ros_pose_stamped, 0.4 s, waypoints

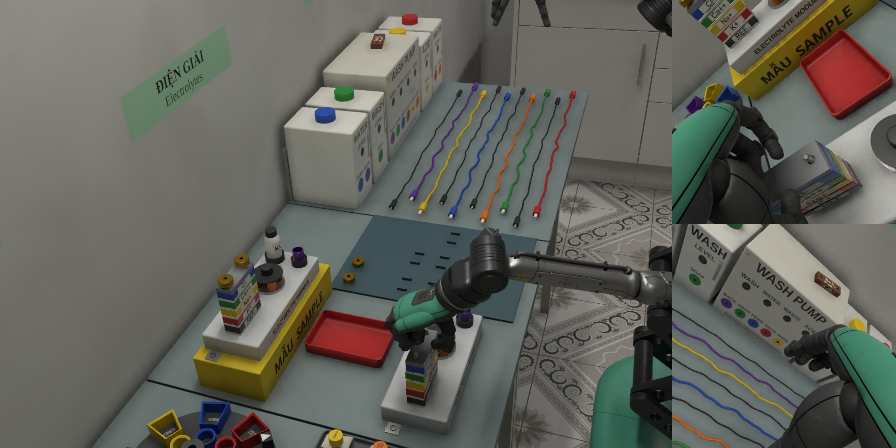R 518 -297 339, 0 0 -100, 100 0 0, 96, tips 15 -12 123, 21 106 124, 4 106 125, -13 107 122, -28 104 102. L 522 613 128, -1 1 -100, -100 2 1, 18, tips 17 -24 107, 18 -68 108, 6 -45 63, -10 -43 56, -22 -42 51. Base. Camera 292 1412 929, 34 -76 -56, -93 -35 -8
right_pose: {position: {x: 0.5181, y: -0.2972, z: 0.3390}, orientation: {x: -0.707, y: -0.707, z: 0.001, w: 0.000}}
right_gripper: {position: 0.0960}
right_thumb: {thumb_x: 0.0150, thumb_y: -0.0120, thumb_z: 0.1231}
right_index: {index_x: 0.0211, index_y: 0.1056, index_z: 0.1242}
right_middle: {middle_x: 0.0040, middle_y: 0.1063, middle_z: 0.1253}
right_ring: {ring_x: -0.0125, ring_y: 0.1067, ring_z: 0.1216}
right_little: {little_x: -0.0281, little_y: 0.1044, little_z: 0.1022}
left_pose: {position: {x: 0.5217, y: 0.6126, z: 0.1278}, orientation: {x: 0.700, y: -0.714, z: -0.007, w: 0.001}}
left_gripper: {position: 0.0177}
left_thumb: {thumb_x: 0.0175, thumb_y: -0.0240, thumb_z: 0.1067}
left_index: {index_x: 0.0179, index_y: -0.0684, index_z: 0.1084}
left_middle: {middle_x: 0.0063, middle_y: -0.0449, middle_z: 0.0625}
left_ring: {ring_x: -0.0100, ring_y: -0.0432, ring_z: 0.0557}
left_little: {little_x: -0.0218, little_y: -0.0416, little_z: 0.0513}
base: {forward: 0.0000, left: 0.0000, turn_left: 0.000}

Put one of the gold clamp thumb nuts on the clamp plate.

left_pose: {position: {x: 0.5210, y: 0.6124, z: 0.1572}, orientation: {x: 0.700, y: -0.714, z: -0.007, w: 0.001}}
left_gripper: {position: 0.0239}
left_thumb: {thumb_x: 0.0165, thumb_y: -0.0200, thumb_z: 0.1067}
left_index: {index_x: 0.0167, index_y: -0.0734, index_z: 0.1074}
left_middle: {middle_x: 0.0063, middle_y: -0.0445, middle_z: 0.0701}
left_ring: {ring_x: -0.0099, ring_y: -0.0410, ring_z: 0.0631}
left_little: {little_x: -0.0221, little_y: -0.0406, little_z: 0.0550}
base: {forward: -0.0001, left: 0.0000, turn_left: 0.000}
